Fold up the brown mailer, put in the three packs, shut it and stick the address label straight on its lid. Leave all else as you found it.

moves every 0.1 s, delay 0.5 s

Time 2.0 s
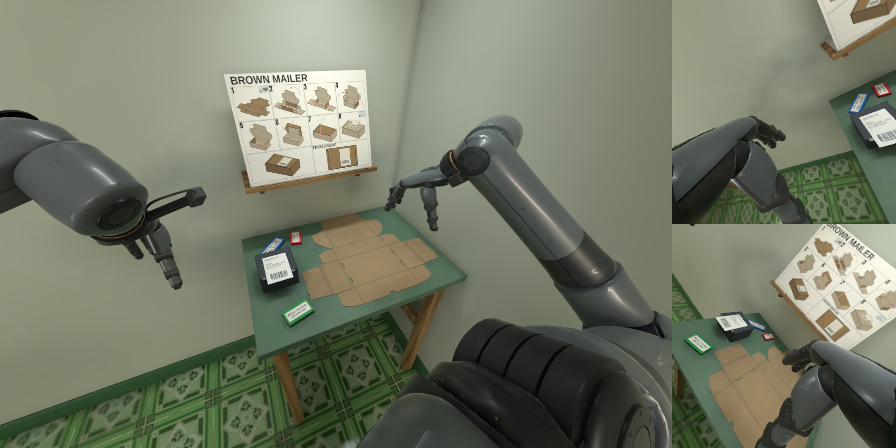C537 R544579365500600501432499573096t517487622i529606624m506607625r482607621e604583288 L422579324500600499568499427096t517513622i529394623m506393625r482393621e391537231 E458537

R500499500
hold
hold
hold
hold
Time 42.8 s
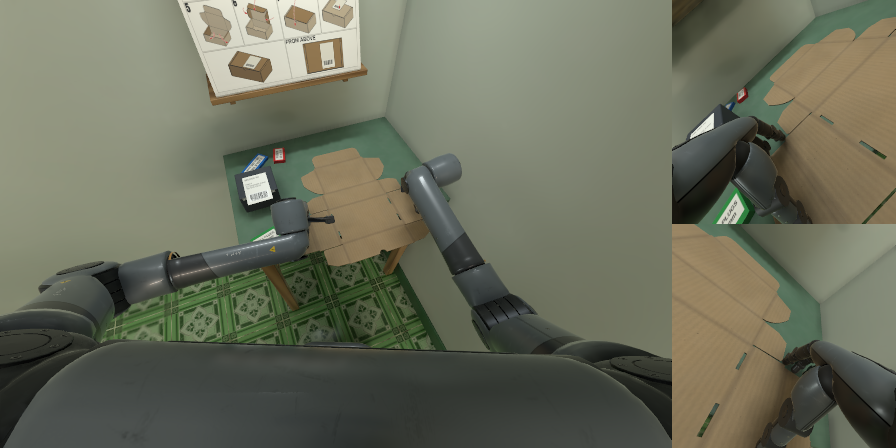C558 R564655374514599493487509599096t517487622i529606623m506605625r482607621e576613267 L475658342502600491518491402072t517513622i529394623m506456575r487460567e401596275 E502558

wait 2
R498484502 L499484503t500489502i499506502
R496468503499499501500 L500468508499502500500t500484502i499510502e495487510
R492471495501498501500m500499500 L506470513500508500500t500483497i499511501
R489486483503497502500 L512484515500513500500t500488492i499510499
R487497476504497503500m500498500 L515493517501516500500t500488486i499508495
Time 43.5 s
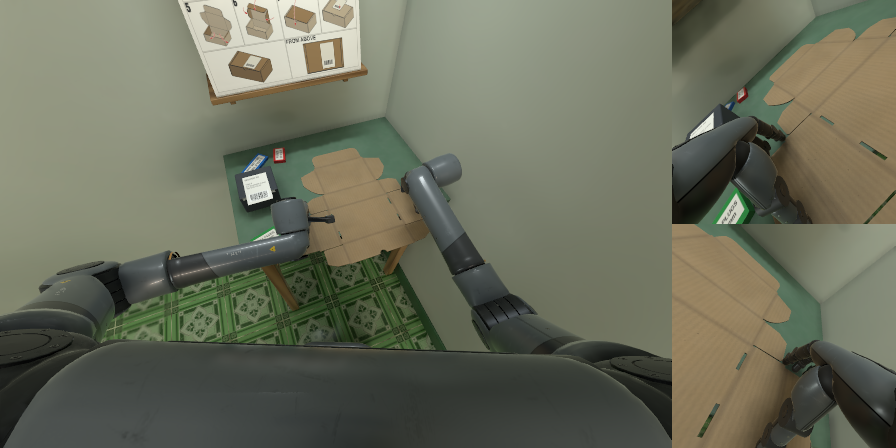C558 R564655374514599493487509599096t517487622i529606623m506607624r482607621e576613267 L475658343502600491518491402071t517513622i529394624m506456575r487460567e401596275 E502558

R486501474505497503500 L518497518501518500500i499509489
R484503474504497503500 L518499518501518500500t500497494i499511485
R484502474504497504500 L518499518501518499500t500499500i499506495
R485502474504496504500 L518499517501518499500t501489496i500509500m500500498r500500498
R485503473504496503500 L518499517501518499500t500498498i500501497m500500501r500500499
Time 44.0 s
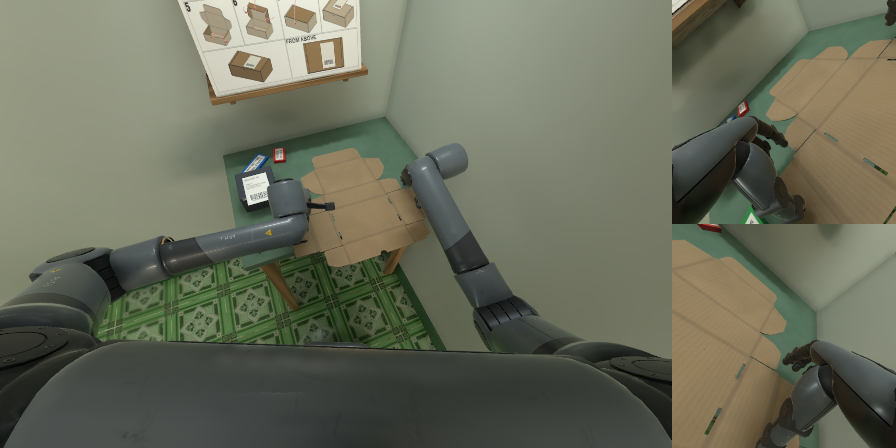C558 R560645370512599496484506598096t517487622i529606623m506608624r482607621e577615261 L478647348501600490504490401042t517492618i527411625m506456575r487460567e401591281 E502558

R485503473505497503500 L518499517501518499500t501494499i500507496m500500499r500500499
R485503474505497503500 L517499517501518499500t500505500i501494498m500500501r500500501
R485503474504496503500 L517499517501518499500t500502500i500498499
R485502474504496503500 L517499518502517499500t499504500i500497499e513488517
R485503473504497504500 L518499518502517499500
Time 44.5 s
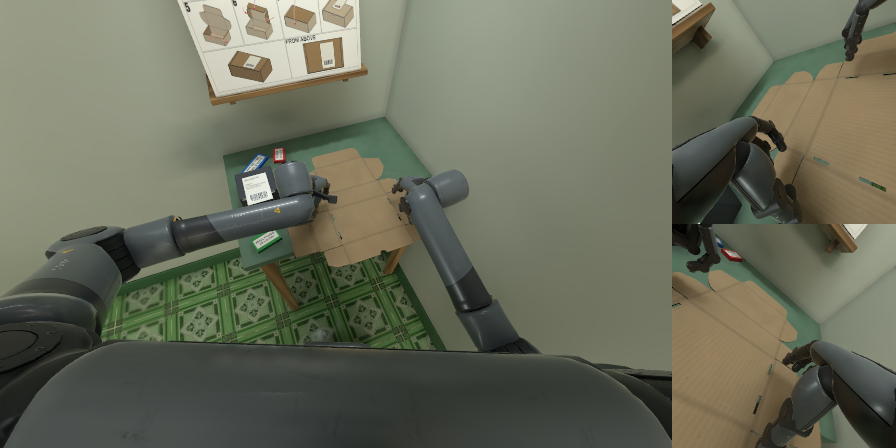C558 R551646356505600505477497597096t517487622i529606623m506607624r482607621e576619244 L488647358498600492470492405023t518480608i526425614m506456574r487460566e407587289 E502558

R485503473505497504500 L518499517501518500500i500499499
R485502473505496503500 L517499517501518500500
R486502474504497503500 L517499517501518499500
R485503474504497503500 L517499518501517499500
R486503476504497503500 L516498517501516500500
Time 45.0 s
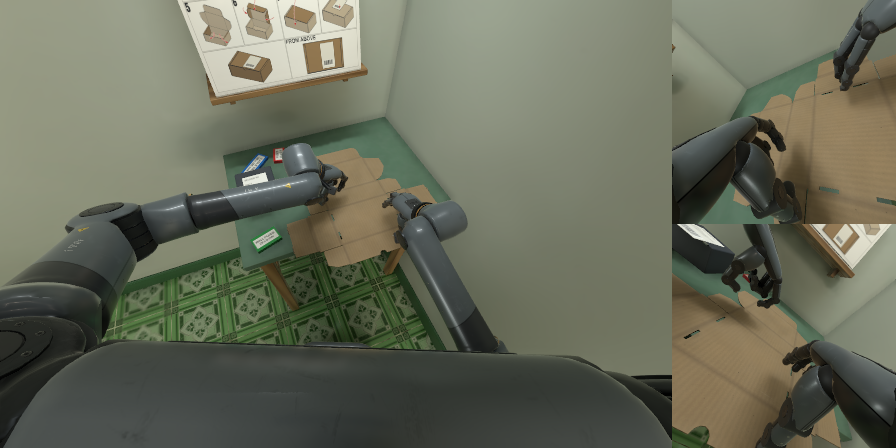C558 R542647340498599515471485595096t517487622i529606623m506607624r482607621e575619226 L498647369497600495438494422027t517484608i527424610m506456575r487460567e414581298 E502558

R491502485503498502500 L511499510501510500500
R497501495501499501500
R499500499
hold
Ri500498501
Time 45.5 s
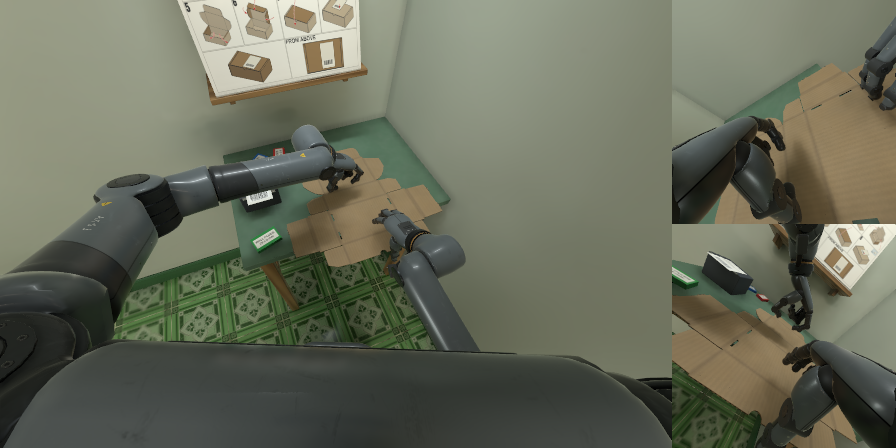C558 R534648327492597522467476591096t517487622i529606623m506607624r482607621e573615209 L506646378496600497417495444028t517484608i527423609m506456575r487460567e427576307 E502558

Rt517508502i501505498m500503500r500501500
Rt548538498i502520490m500512498r499507497
Rt559568480i503529482m500532489r498520491
Rt537587460i503529477m500532486r497525487
Rt495580456m500526484r497526482
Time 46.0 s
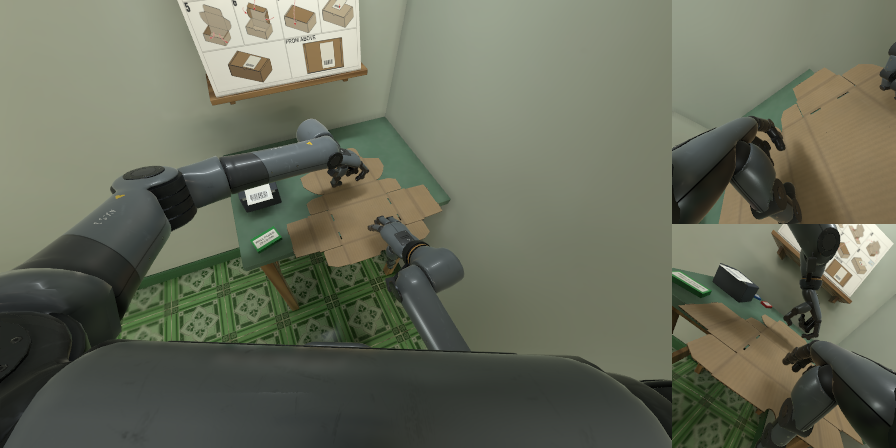C558 R533649325491597524466474590096t517487622i529606623m506607624r482607621e573615207 L508646379496600498414496449028t517484608i527423609m506456575r487460567e428576307 E502558

Rm500514489
Rm500509492r499509490
Rt489507497i500503496m500504495
R501502497r500502497 L500501500
R506510482m500502497 L504506502500501499500
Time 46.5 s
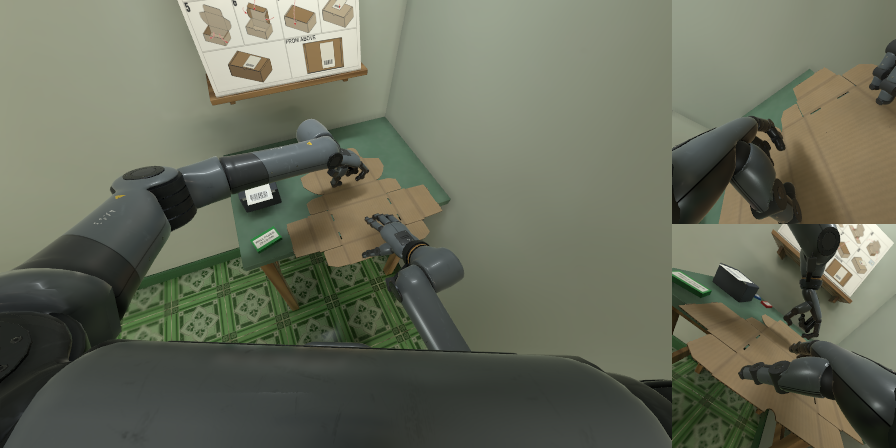C558 R533649325491597524466474590055t583568594i533637603m506641612r480631610e573615207 L508646379496600498414496449028t517484608i527423609m506456575r487460567e428576307 E502558

R512518467m500503497 L508512503
R514522460 L509514503501501500500
R514522461 L508515502501501500500
R512522465m500501498 L505517502
R510522470m500500499 L502519502
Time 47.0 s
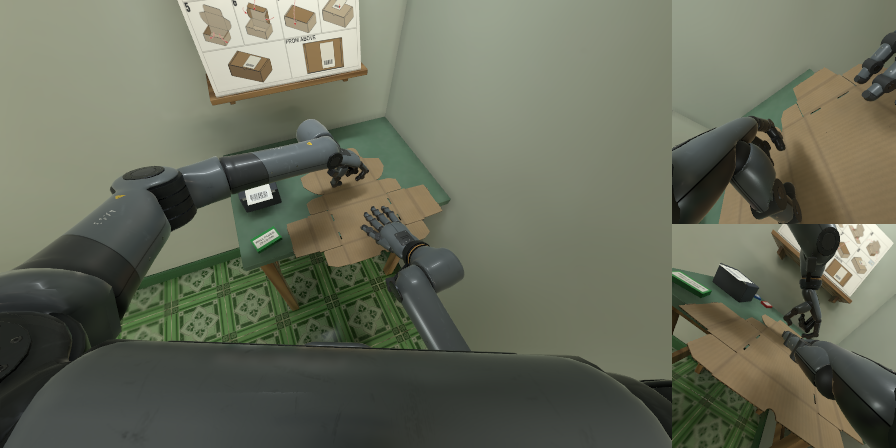C558 R534651322491597524466474590026t558603574i533640600m506651605r478644597e574613204 L509647380497600498414496449028t517484608i527423609m506456575r487460567e429576307 E502558

R509521474m500499500 L501519501
R508519478 L501518500
R505511486 L500511500
hold
hold
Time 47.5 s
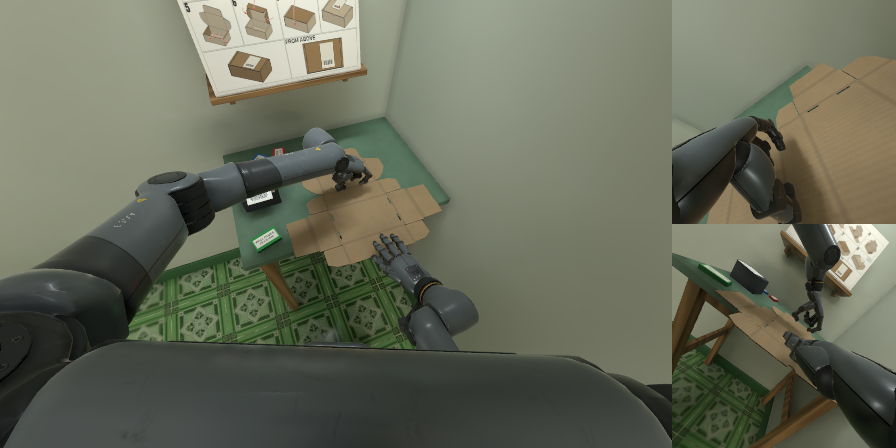C558 R541662302491597524466474590027t558603574i533640600m506653601r478644597e576601186 L512656381497600498413497450028t517484608i527423609m506456575r487460567e437580307 E502558

hold
hold
hold
hold
hold
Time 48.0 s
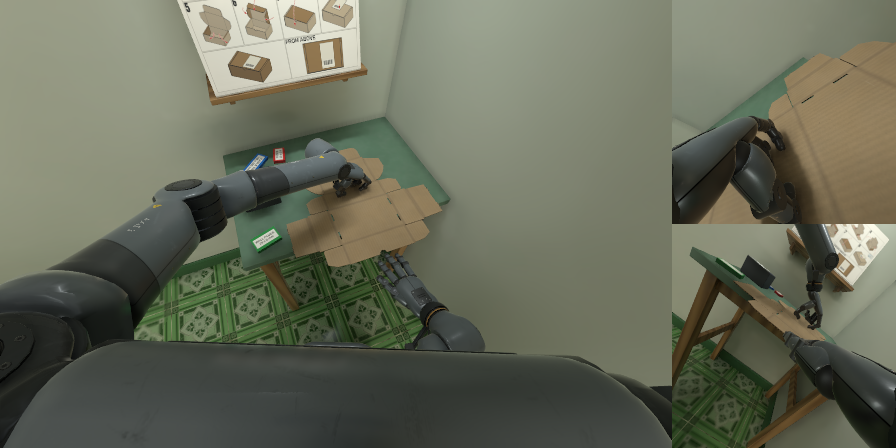C558 R543668296491597524466474590027t558603574i533640600m506652601r478644597e576597182 L512661381497600499413497450028t517484608i527423609m506456575r487460567e439582306 E502558

L500501501
L501502500
L501503500
L500504500
L500505499
Li500499501
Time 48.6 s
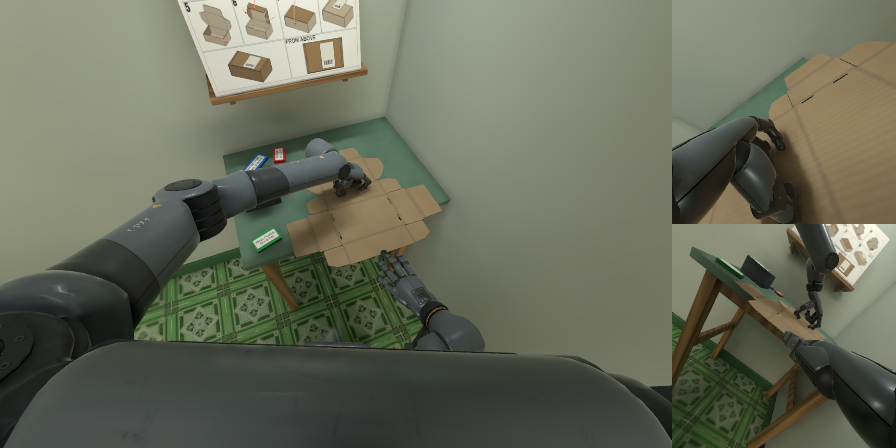C558 R543667296491597524466474590027t558603574i533640600m506652601r478644597e576597182 L512661381497600499413497450028t517484608i527423609m506456575r487460567e440582306 E502558

hold
Lt501500500i500499502
hold
hold
R497514509 Li500498502
R494524517 L499505499
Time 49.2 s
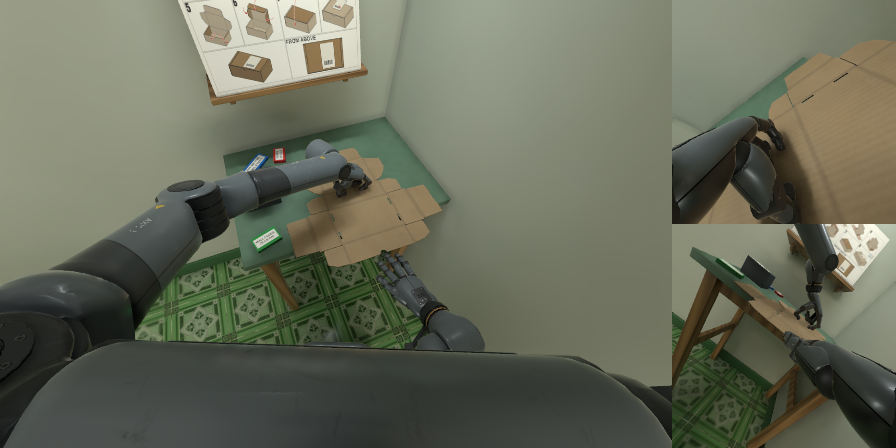C558 R543667296491597524466474590027t558603574i533640600m506652601r478644597e576597183 L513662382498600499413498450028t517484608i527424608m506456575r487460567e440582306 E502558

R492506522
R492478523 Li500497502
R494459519 Lt499500500
R495451515m500501500
R494449517 Li500496503
R493451522m500501499
R491454528m500501498e498519528 L499506499
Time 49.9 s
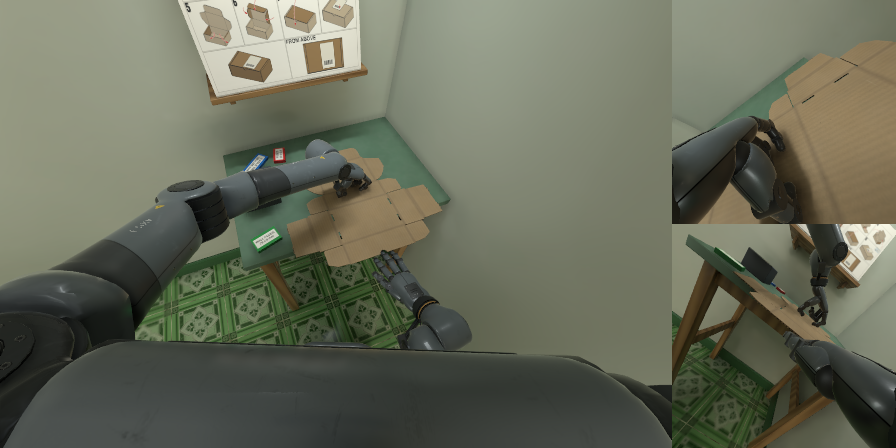C558 R540671304491597524466474590027t558603574i533640600m506652601r478643597e574604189 L513662382498600499413498450028t518484608i527424608m506456575r487460567e440582306 E502558

R490460530m500502498e495521534 Li500495503
R493476520m500503496e498513524
R498494506m500503496 L499506499
R504511491m500503497 L499505499i500495503
R507524481m500503496 Li500494503
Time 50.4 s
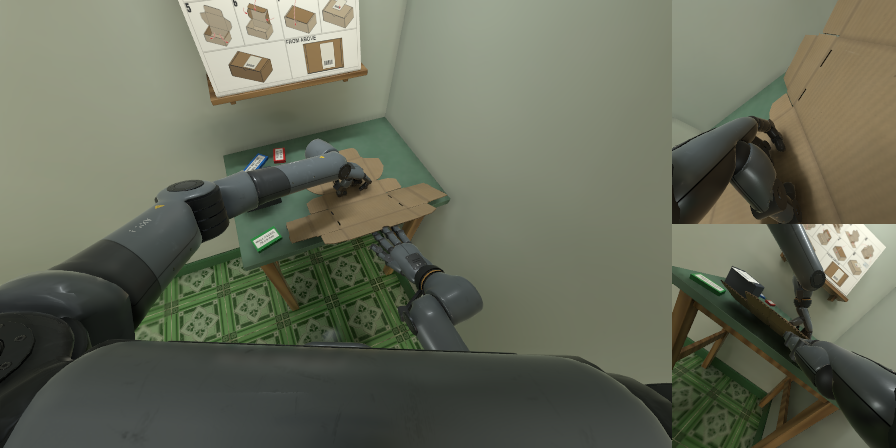C558 R537645314491597524466475591026t558603574i533640600m506651604r478644597e576609198 L513661382498600499413498450027t517484608i527424608m506456575r487460567e440582307 E502558

R508530479m500503496
R507531481
R507530483
R507527483
R509513476m500502497
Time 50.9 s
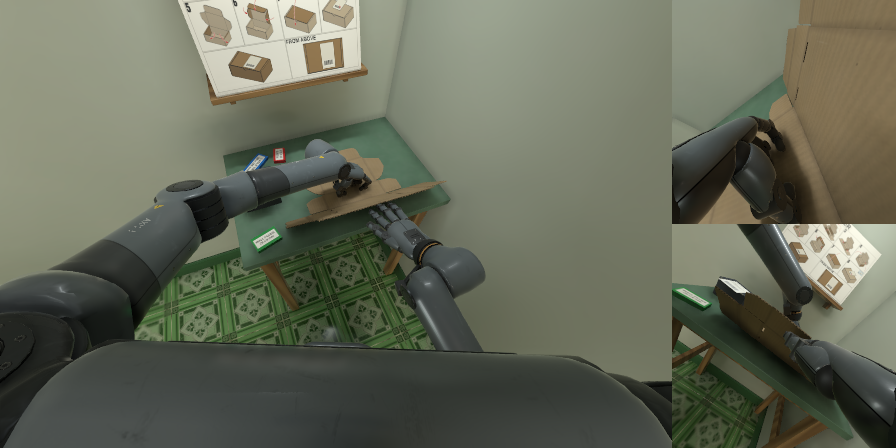C558 R535640317491597524466475591027t558603574i533640600m506653602r478644597e576610199 L513661382498600499413498450028t517484608i527424609m506456575r487460567e440582306 E502558

R511497471
R507481483m500502498 Li500495502
R500473503
R492483525 Li500495501
R486499541m500502497
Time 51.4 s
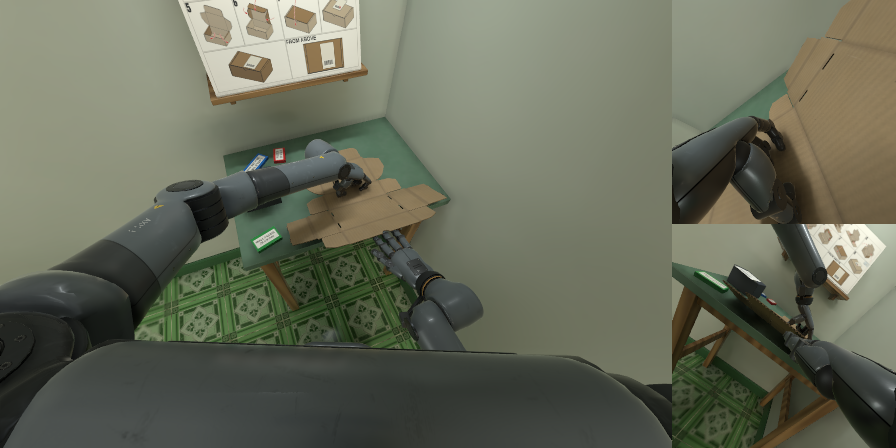C558 R539655306491597524466474590026t558603574i533640600m506652603r478644597e576601187 L513661382498600499413498450028t517484608i527423609m506456575r487460567e440582306 E502558

R484510545m500502497
R484514543 L500505500
R486519538m500502497
R488523533 Li500496502
R489526530m500502498
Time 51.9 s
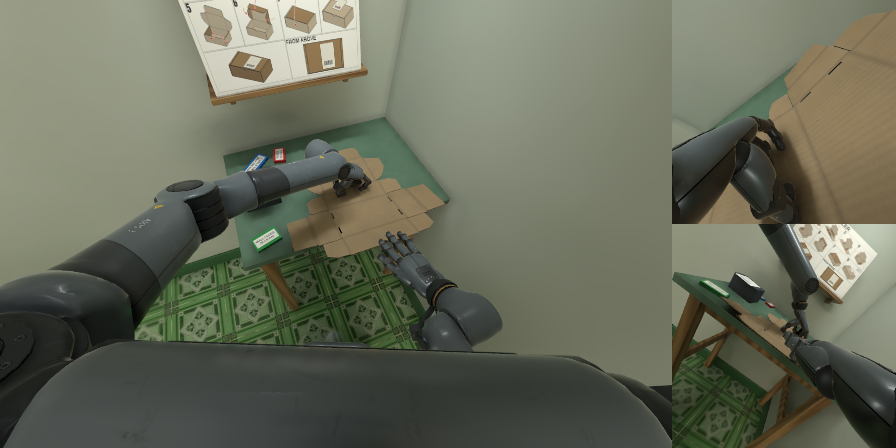C558 R539647307491597524466474590027t558603574i533640600m506653602r478644597e577605192 L512661382498600499413498450028t517484608i527422609m506456575r487460567e440582307 E502558

R491526526m500502498
R495516515m500502497
R499506505m500502498
hold
hold
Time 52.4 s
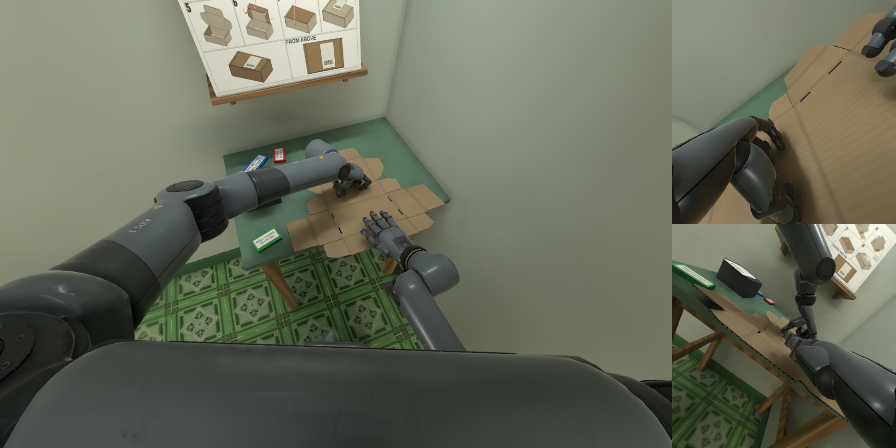C558 R531658329491597523466475591027t558603574i533640600m506652603r478644597e571617212 L512662382498600499413498450028t517484608i527422609m506456575r487460567e440582306 E502558

Rm500499500
Rm500499501
Rm500498502
R501501501m500499501 Li500496503
hold
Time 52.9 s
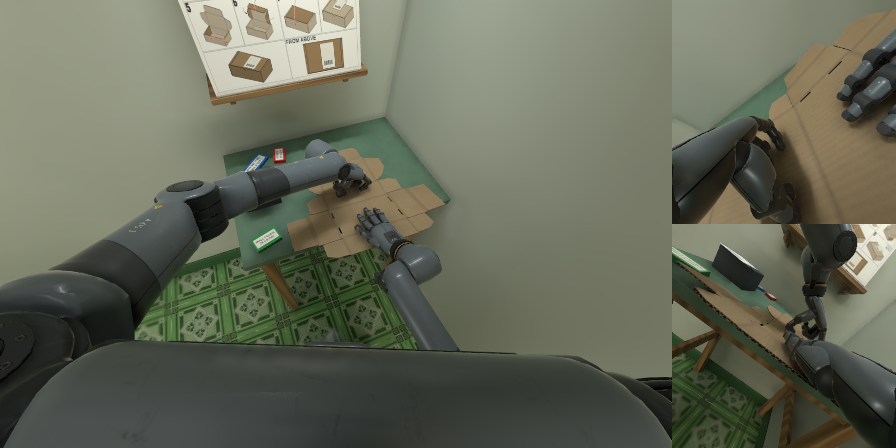C558 R530662333491597524466474590028t558603574i533640600m506655600r478644597e569618216 L512662382498600499413498450028t517484608i527423609m506456575r487460567e440582307 E502558

R500501501
hold
L500505500
R500503501 L499501500
R500506501 L497494500
R500508501 L495488500499499501500
R500509500 L493483500i500501499
R500508500 L490482500499497500500i500503498
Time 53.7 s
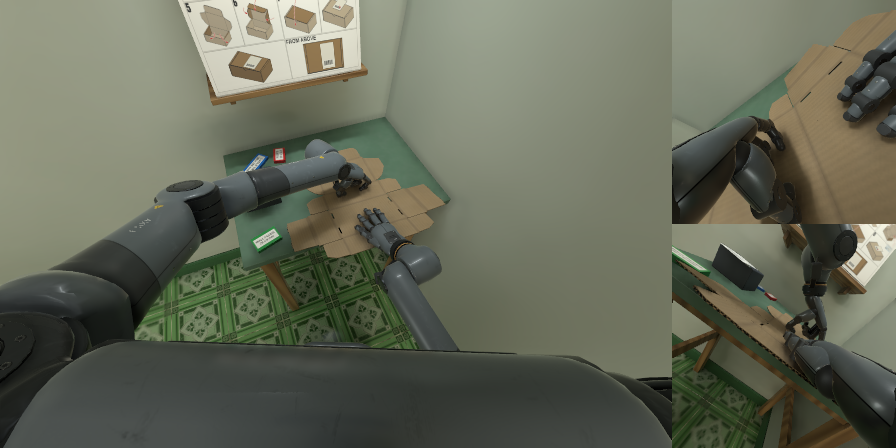C558 R530662333491597524466474590027t558603574i533640600m506653601r478644597e569618216 L513661382498600499413498450028t517484608i527423609m506456575r487460567e440582307 E502558

R500506500 L486483502499494500500i500503498
R500504500 L480484503499491500500i500502499
R500503500 L475485504499488500500
R500502500 L471486505499485501500
L468486506499483501500
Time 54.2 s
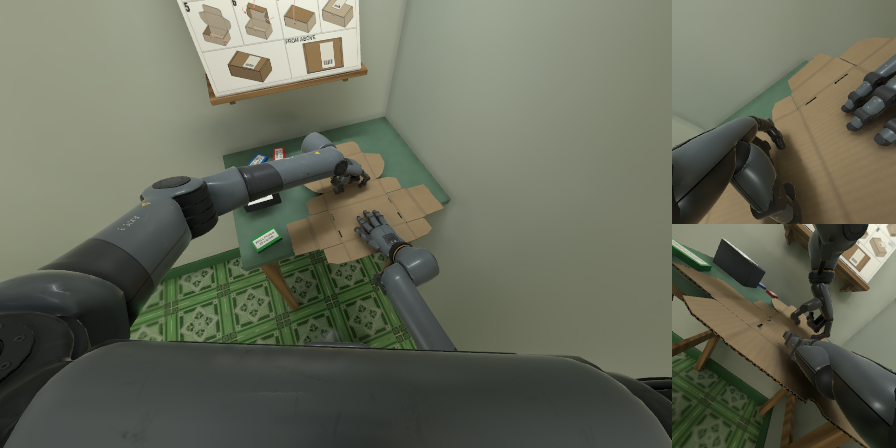C558 R530667333491597524466474591027t558603574i533640600m506653601r478644597e569618215 L508654382497600498415497447029t517484608i527421610m506456575r487460567e434580307 E502558

L468485507499483501500e477493494
L468485507499483501500
L469486508499482501500
L471489509499482501500
L475491510499482500500
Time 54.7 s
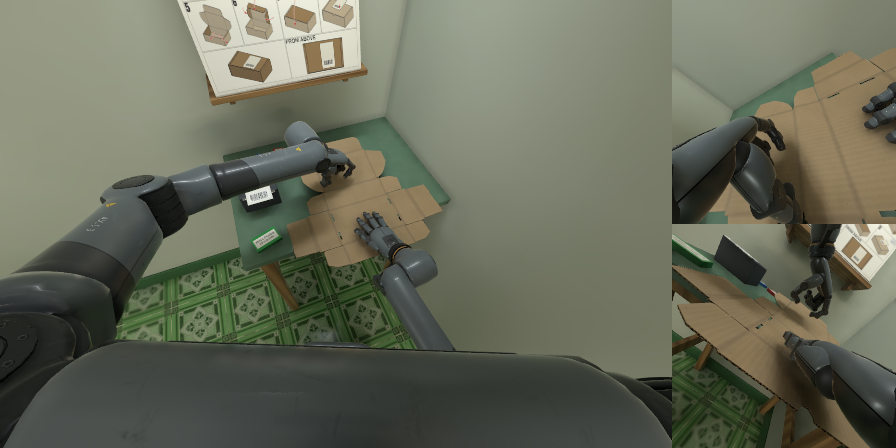C558 R530668333491597524466474591027t558603574i533640600m506653601r478644597e569618216 L495646384497600496430495429028t517484608i527423609m506456575r487460567e421578304 E502558

L480493512498482500500
L483496514498482501500
L487498515498483501500
L490500516498483501500
L491500517498482501500
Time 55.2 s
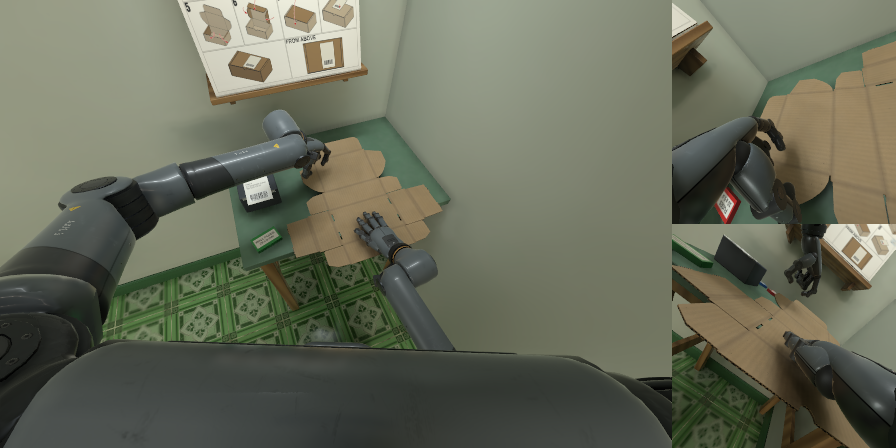C558 R530668333491597524466474591027t558603574i533640600m506653601r478644597e569618216 L478639389498600493461493408028t517484608i527423609m506456575r487460567e413576301 E502558

L491501517498482501500
L491501518498482501500
L493500514498486500500e515495508
hold
hold
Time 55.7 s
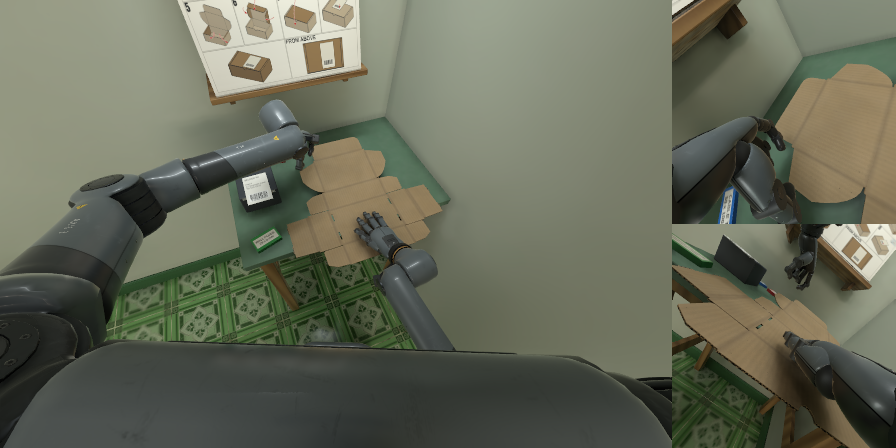C558 R530668333491597524466474591027t558603574i533640600m506653601r478644597e569618216 L472638396500599488490489401028t517484608i527423609m506456575r487460567e418576304 E502558

hold
hold
hold
hold
L500501501
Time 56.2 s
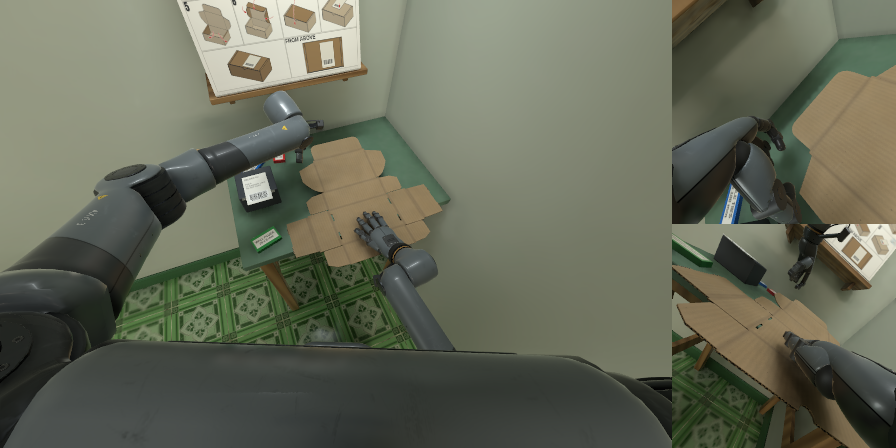C558 R530668333491597524466474591027t558603574i533640600m506653601r478644597e568618215 L469638402502599486509486401028t517484608i527423609m506456575r487460567e424574306 E502558

hold
hold
hold
R500501500
R500503500
R500505500
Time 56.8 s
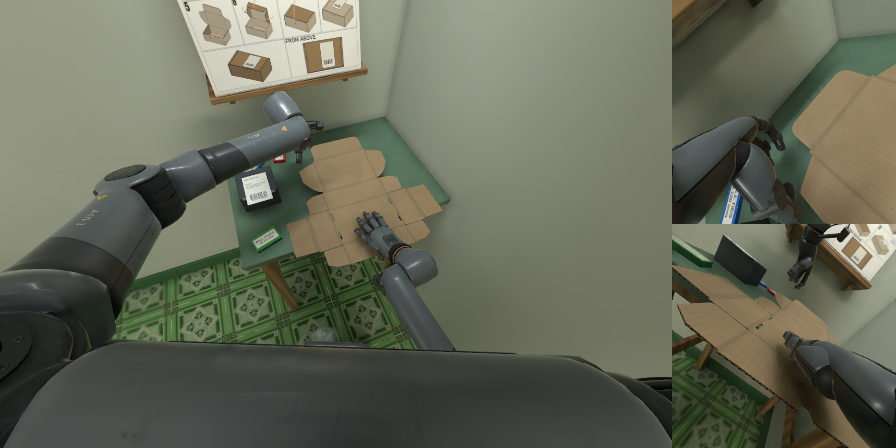C558 R530668333491597524466474591027t558603574i533640600m506653601r478644597e569618216 L469639402502599486509486401028t517484608i527423609m506456575r487460567e424574307 E502558

R500506500
R500506499i500502497
Ri500502497
Ri500502497m500499502
Ri500501497
Ri500501497r500499502
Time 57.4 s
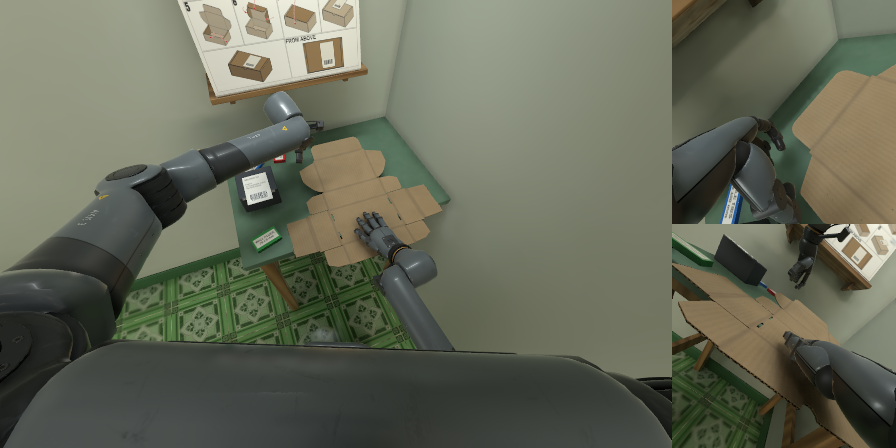C558 R530669333490596525466473590028t558603574i533642598m506653600r478644597e568618216 L469639402502599486509486401028t517484608i527423609m506456575r487460567e424574307 E502558

Ri500501496m500498503
Rr500500501
R500504500i500499498m500497503 L500509501
R500504500i500499501m500495505 L500525501500499501500
R500505500i500501501m500496504r500497503 L501534498
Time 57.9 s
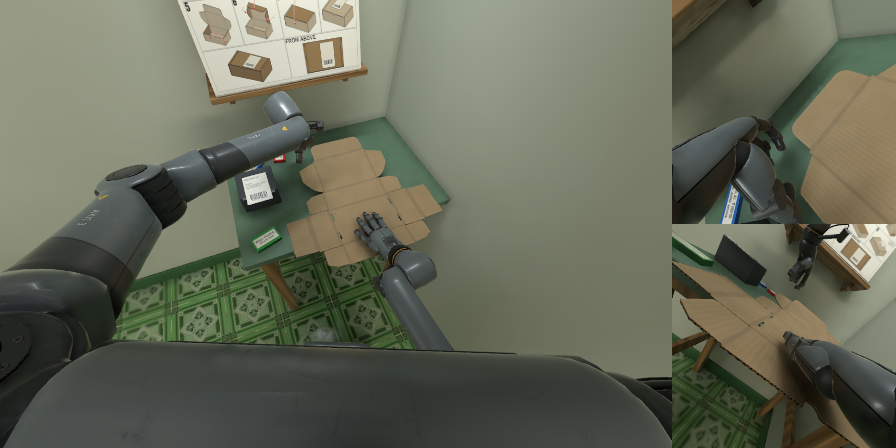C558 R530669333490596526466473590029t558603574i533642597m506654600r478644597e568618215 L469639402502599486509486401028t517484608i527423609m506456575r487460567e424574307 E502558

Ri500501501m500497503 L503531495
R500505499i500499502m500496504r500498502 L505522490
R500506499r500500499 L506514483
Rr500499500 L507502480
L507491479
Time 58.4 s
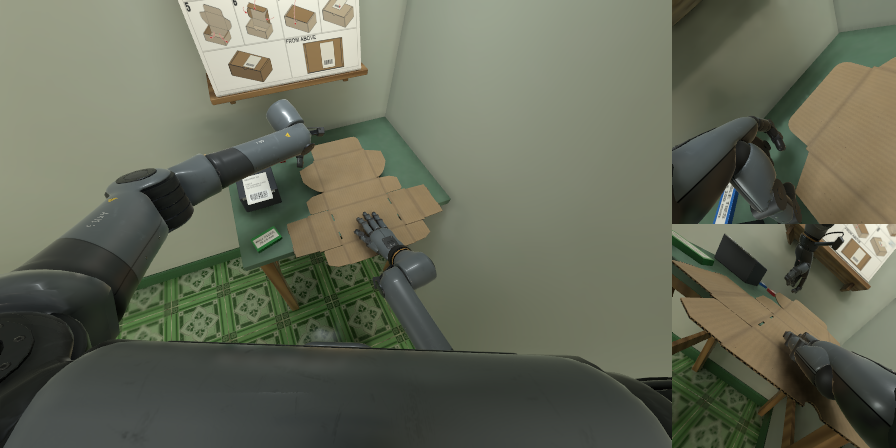C558 R530670334490596526466472590029t558603574i533643595m506654599r478645597e568618215 L469647402501599486510486401028t517484608i527423609m506456575r487460567e428578306 E502558

L508477480e480493496
Ri500498502r500498502 L508463480e478487498
R500506498m500496505r500496504 L509456477e479486498
Ri500498503m500495506r500496505 L510457472i500501499
L512461468i500502499
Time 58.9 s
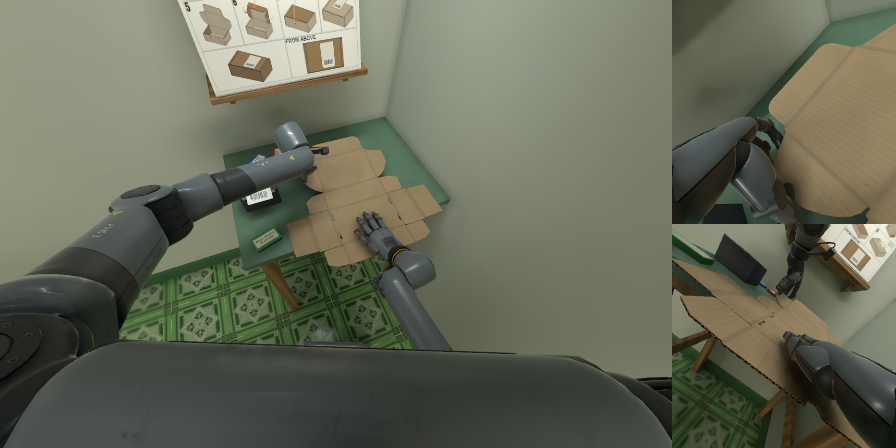C558 R530670334490596526466472590030t558603574i533644595m506655599r478645595e568618215 L473652393501599487510486401028t517484608i527423609m506456575r487460567e423582302 E502558

L514467463
R500507499m500495507r500498503 L515473459
Ri500498502m500494507r500497503 L516479456e490497495
Rm500493508r500498503 L517485454i500502499e493499496
R501506499m500495506r500498503 L518491453e497503496
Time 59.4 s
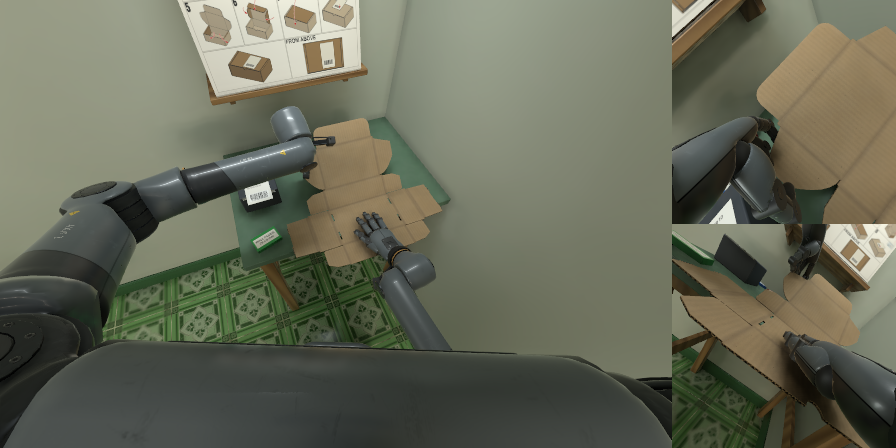C558 R529670334490596527466471590030t558603574i533644595m506655599r478645596e568618215 L478631379501599487510487401029t517484608i527422609m506456575r487460567e411576300 E502558

Ri500497503m500493507 L519499452i500503500e500508495
Rm500493508 L519506452e502512495
R500507499m500493508r500499501 L518513453i500502500e504515495
Rm500493508r500499501 L517520455e506517494
Rm500492508 L516526458e508518493
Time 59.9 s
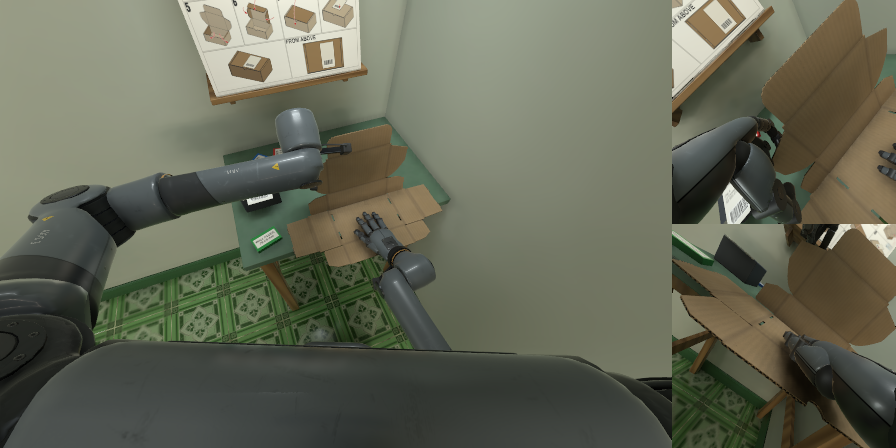C558 R530670334490596527466471590029t558603574i533643596m506655600r478645596e568618215 L486620355502599487510487401028t517484608i527422609m506456575r487460567e406576297 E502558

Ri500497503r500498502 L515531461
Rm500493507 L511526472
Ri500497504m500492508r500498502 L505513487
L498497506i500501500
L491480525i500499500
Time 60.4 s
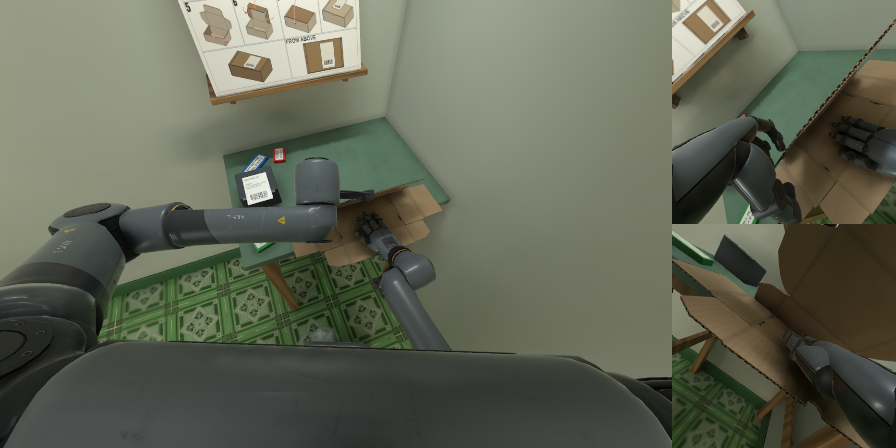C558 R529670334490596528466471589029t558603574i533643596m506654600r478645597e567618215 L496628330501599487510487401028t517484608i527424609m506456575r487460567e409584293 E502558

Rm500492509r500498502 L486472538i500499500
Ri500498503 L485473543e492479509
Ri500498502 L484479546e494479509
Ri500497503 L483485548
Ri499496504 L484491547i500499501
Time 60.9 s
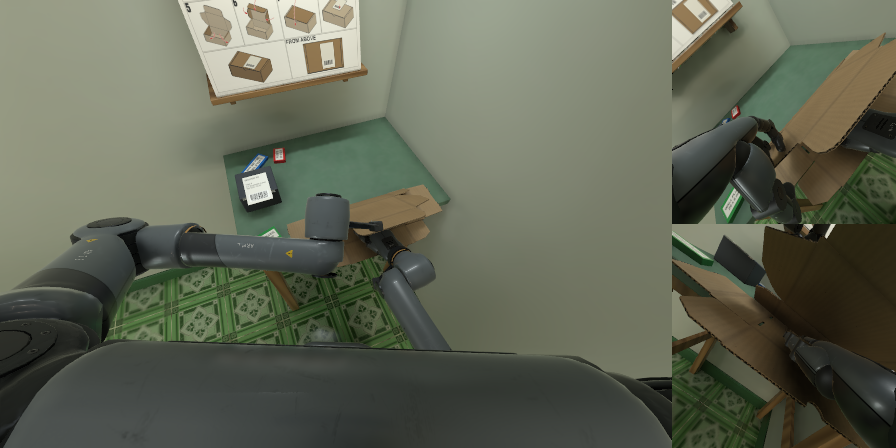C558 R529670334490596528466471589028t558603574i533642597m506653600r478644597e567619216 L497631327501599486510486401027t517484608i527425609m506456575r487460567e409586293 E502558

Ri500498502m500491509 L485496544
L487500539
L488504533
L490506529
L491507526e503496504
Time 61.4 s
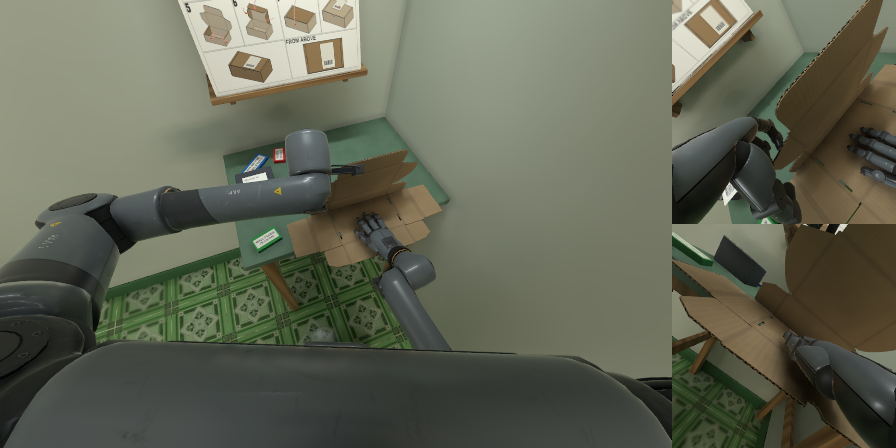C558 R529670334490596528466470589028t558603574i533642597m506653601r478644597e568618215 L488621351501599486510486402028t517484608i527423609m506456575r487460567e407577296 E502558

L492505524
L492502522
Ri500499501m500491509 L493493521
Rr500499502 L493480520
L495479515
